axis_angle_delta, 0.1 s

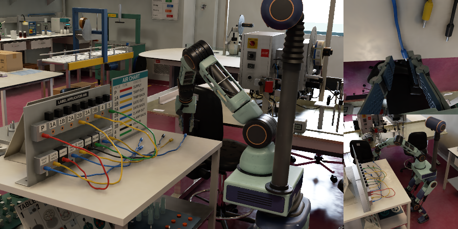R 505 -416 64, 15 -45 -88, 95 32 0, 30. Base. Camera -333 1477 678, 42 -87 -26, -89 -44 3

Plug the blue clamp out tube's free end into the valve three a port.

position: 0.9 -1.0 -1.5; rotation: 0.42 0.87 0.26 0.1
